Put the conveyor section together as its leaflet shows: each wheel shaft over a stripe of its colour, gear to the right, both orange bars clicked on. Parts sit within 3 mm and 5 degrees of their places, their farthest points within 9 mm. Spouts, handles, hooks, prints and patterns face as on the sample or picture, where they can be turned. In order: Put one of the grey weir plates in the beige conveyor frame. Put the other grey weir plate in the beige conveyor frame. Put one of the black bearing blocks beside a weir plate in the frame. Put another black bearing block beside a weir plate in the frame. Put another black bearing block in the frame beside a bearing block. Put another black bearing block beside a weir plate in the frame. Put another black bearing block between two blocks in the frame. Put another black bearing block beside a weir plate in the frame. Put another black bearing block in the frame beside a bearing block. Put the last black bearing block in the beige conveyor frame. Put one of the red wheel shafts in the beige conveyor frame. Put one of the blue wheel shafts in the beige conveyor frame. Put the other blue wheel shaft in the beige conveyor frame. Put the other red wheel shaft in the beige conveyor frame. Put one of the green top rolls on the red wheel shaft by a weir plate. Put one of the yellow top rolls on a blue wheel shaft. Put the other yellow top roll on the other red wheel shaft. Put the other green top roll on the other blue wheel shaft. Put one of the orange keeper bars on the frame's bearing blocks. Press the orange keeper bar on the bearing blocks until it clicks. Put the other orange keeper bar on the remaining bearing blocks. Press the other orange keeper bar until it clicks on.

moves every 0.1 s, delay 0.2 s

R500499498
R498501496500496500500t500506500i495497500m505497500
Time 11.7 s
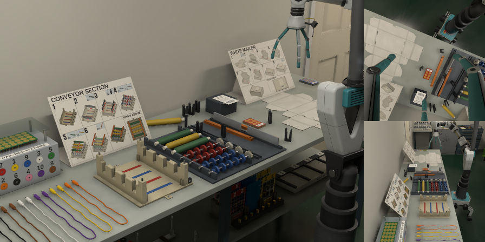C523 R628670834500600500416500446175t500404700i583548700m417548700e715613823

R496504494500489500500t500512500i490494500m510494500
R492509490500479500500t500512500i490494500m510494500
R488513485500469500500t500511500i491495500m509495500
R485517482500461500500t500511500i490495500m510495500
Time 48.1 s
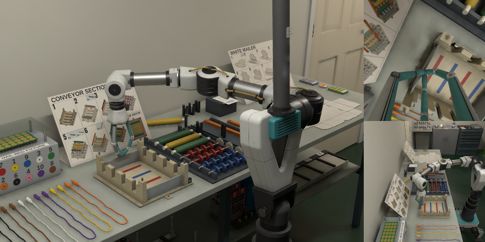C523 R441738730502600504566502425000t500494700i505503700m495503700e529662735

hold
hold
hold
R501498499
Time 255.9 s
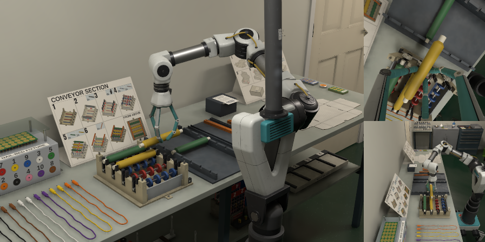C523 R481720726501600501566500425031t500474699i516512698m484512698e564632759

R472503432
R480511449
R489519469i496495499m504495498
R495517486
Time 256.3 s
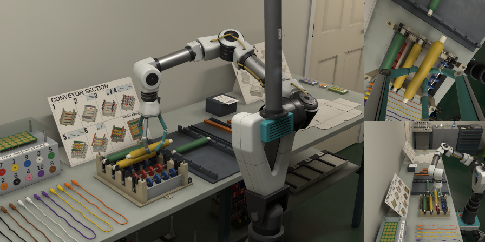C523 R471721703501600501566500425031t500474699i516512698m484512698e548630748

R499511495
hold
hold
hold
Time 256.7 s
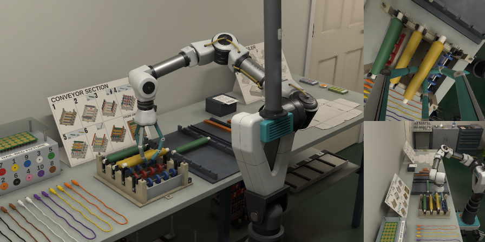C523 R469727698501600500566500425031t500474699i515512698m485512698e543633744

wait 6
Ri497494498m503494499
hold
hold
hold
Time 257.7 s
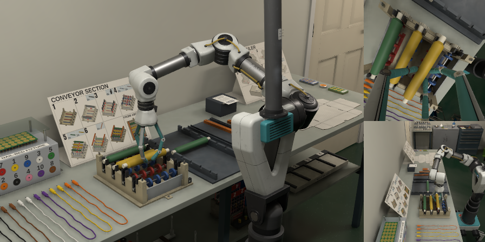C523 R470727698501600500566500425031t500474699i515512698m485512698e543633744

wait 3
R500503498
R501507498500500501500
R501511498
R501513498
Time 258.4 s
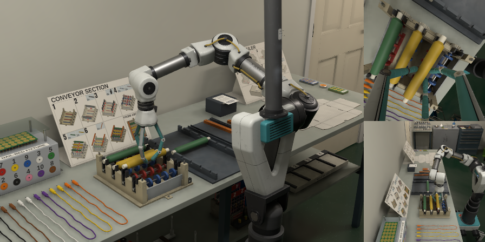C523 R470727698500600500566500425031t500474699i515512698m485512698e543633744

R500514498m502493498
R500515498
R500511498i497495499m504495498
hold
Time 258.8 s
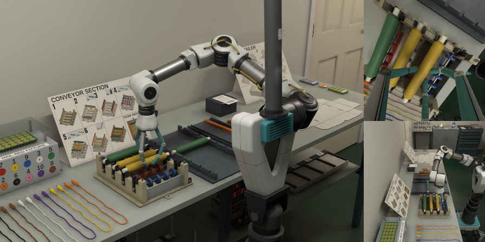C523 R470732698500600500566500425030t500474699i515512698m484512698e542635745

hold
hold
hold
hold
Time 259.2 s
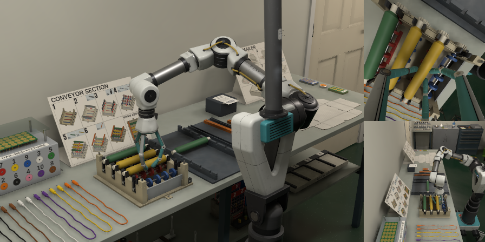C523 R470734698500600500566500425030t500474699i515512698m485512698e542637745

hold
hold
hold
Rt500504499i499497499m502497499
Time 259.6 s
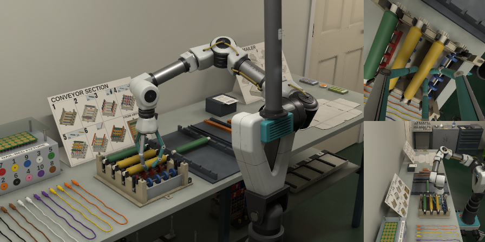C523 R470734698500600500566500425030t500474699i515512698m485512698e542637745

Rt500499500i500500501m500500501
Ri501501500m499500500
Rt500499500i502501500m498501500
Rt500498500i503501500m497501500
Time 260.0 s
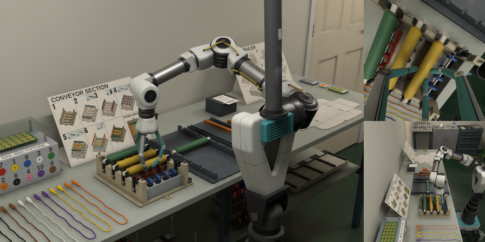C523 R470734698500600500566500425032t500472699i515513698m485513698e542637745

Rt500497500i503501500m497501500
Rt500494500i509503501m491503501
Rt500497500i509503501m491503501
Rt500499500i508502501m492502501
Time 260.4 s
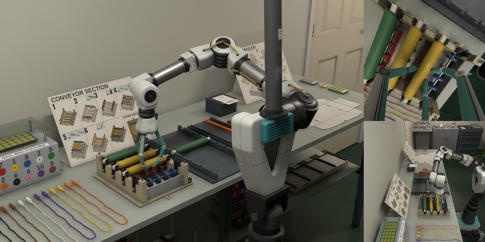C523 R470734698500600500566500425038t500470699i518514698m482514698e542637745

hold
hold
Rm499500500
hold
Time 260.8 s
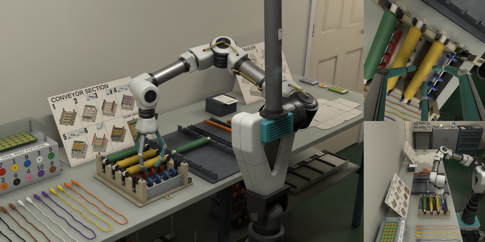C523 R470734698500600500566500425051t500467699i527516699m473516699e542637745

hold
hold
hold
R500487499i501500500m499500500
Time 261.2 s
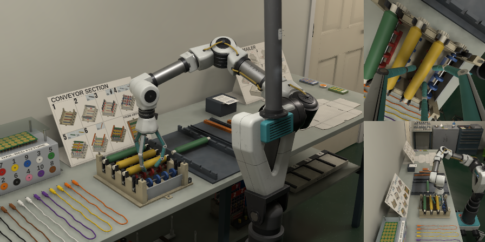C523 R470734698500600500566500425051t500467699i527516699m472516699e542637745

R501474501
R508464512e517482506
R517464525
R528474543
R536485557
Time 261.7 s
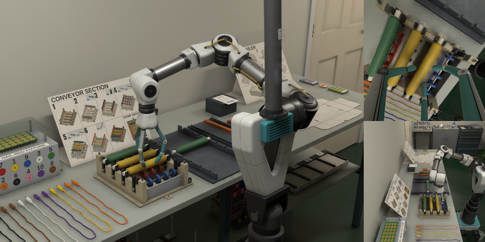C523 R470728699499600500566500425052t500467699i528516699m472516699e544634745

R541494566
R544497569500500499500
R544498568e559506532
R544499568e558506527
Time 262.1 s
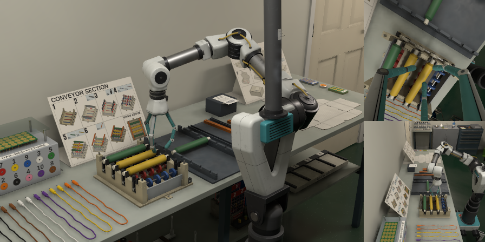C523 R481722716499600500566501425052t500467699i528516699m472516699e559631756

R544499568
R544499568
R544499569
R542501567
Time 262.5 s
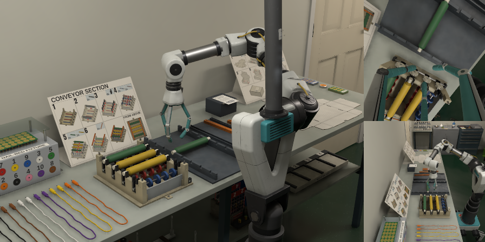C523 R495721739499600500566500425052t500467699i528516699m472516699e579632765

R536512555
R527525541e527516508
R516534524
R507534512
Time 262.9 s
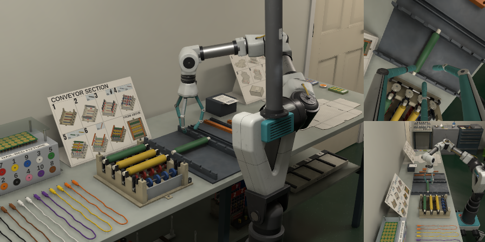C523 R509722760499600499566500425052t500467699i528516699m472516699e597637770

R503524504
R501513500
hold
hold
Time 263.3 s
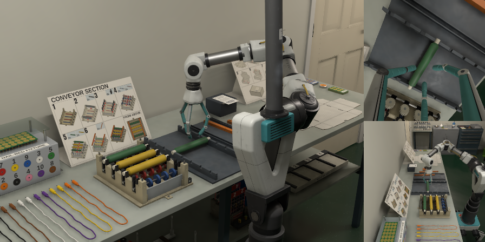C523 R514733767500600500566500425052t500467699i528516699m472516699e601642772

hold
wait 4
R499507499
R499516499
R499522499
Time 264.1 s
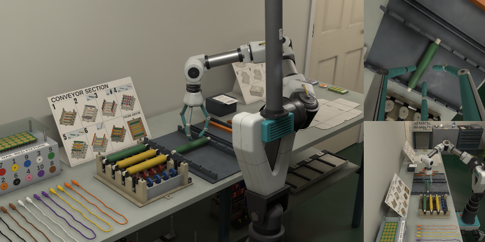C523 R514735767500600500566500425052t500467699i528516699m472516699e601642772

R500524499
R500522499501500500500
R500520499
R500514498
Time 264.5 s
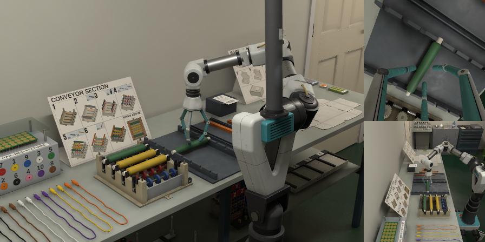C523 R514741767500600500566500425052t500467699i528516699m472516699e599645773

hold
hold
hold
Rt500503500i498499500m502499500
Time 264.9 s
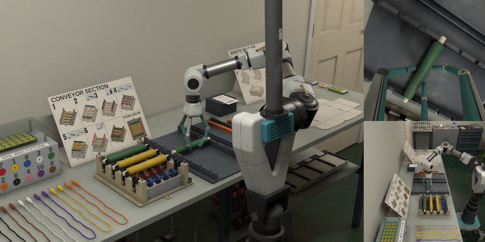C523 R514746767500600500566500425052t500467699i528516699m472516699e599648774

Rt500508500i493496500m507496500
Rt500512500i490494500m510494500
Rt500511500i490494500m510494500
Rt500502499i498498499m502498499
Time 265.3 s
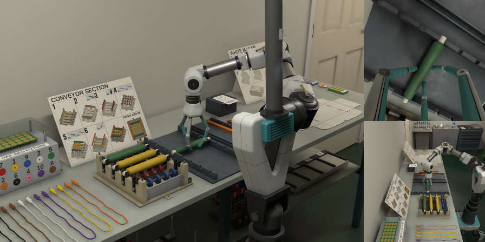C523 R514747767500600501566500425042t500473699i524514699m476514699e599648774

Rt500505497i495495497m505496497
Rt500506497i495495497m505495497
Rt500510498i492494498m508494498
Ri494494498
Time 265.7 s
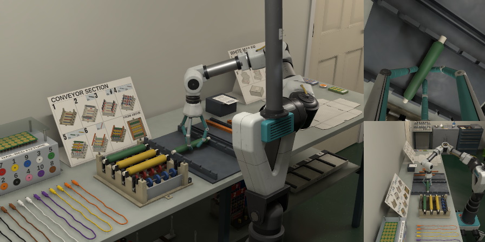C523 R514747767500600501566500425035t500474699i519513699m481513698e599648774

hold
hold
hold
hold
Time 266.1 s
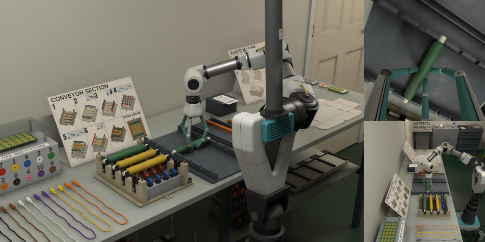C523 R514747767500600501566500425031t500474699i516513698m484513698e599648774

hold
Rm503494499
hold
R500497499
hold
hold
Rm503493498
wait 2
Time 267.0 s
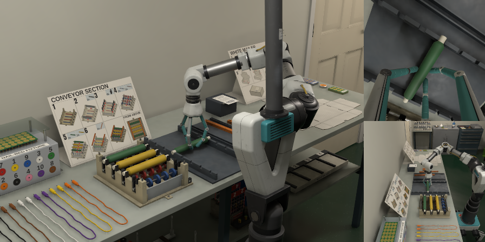C523 R514746767500600501566500425031t500474700i516513698m484513699e599648774

R500487498i496494499m504495498
R500473498
R499455497e505481495
R499443494
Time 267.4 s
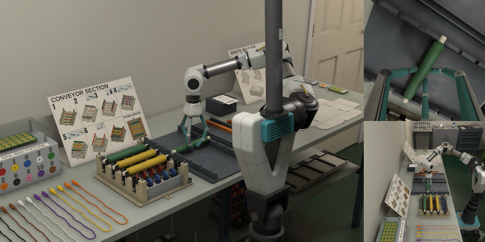C523 R514746767500600501566500425031t500474700i516513698m484513698e599647774

R494440482
R488445468
R481461450
R475479437e466482489
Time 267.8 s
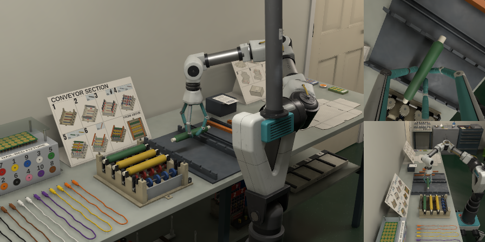C523 R513730766500600501566501425031t500474700i516513699m485513698e600640772

R472491428e458484487
R471497425e453487485
R471499423i496494498m502494499e451489483
R471500423e449490480
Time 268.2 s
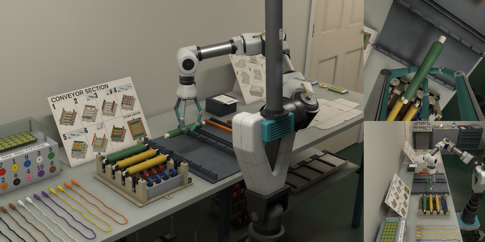C523 R506721748500600501566501425031t500474700i516513699m485513698e591633768

R471500423e447491476
R471499424e446492472
R471499424m504494498e447493469
R471499425e447494465
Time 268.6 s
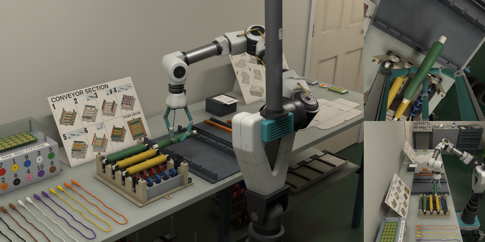C523 R496721724500600501566501425031t500474700i516513698m484513698e573629761

R472500425e449496463
R474503430e452500463
R481512448e463505472
R489520468e476510485
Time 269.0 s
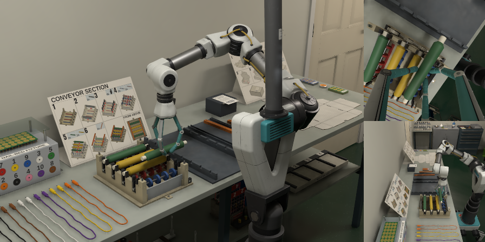C523 R486721700501600501566500425031t500474700i516513698m484513698e555626750

R496518486e489508495
hold
R500503498
hold
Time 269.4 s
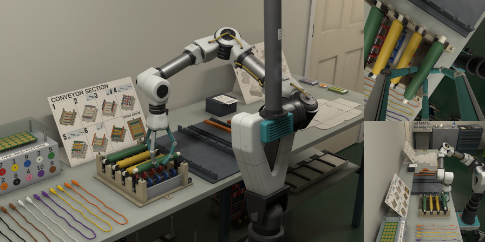C523 R480726686501600501566500425031t500474700i516513698m484513698e544628742

hold
hold
hold
hold
hold
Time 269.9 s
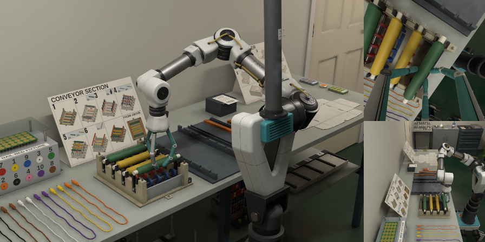C523 R480727686500600501566500425031t500474700i516513698m484513698e544628742

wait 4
R500503499
R501507499500500499500
R501511498
R500513498
R500515498
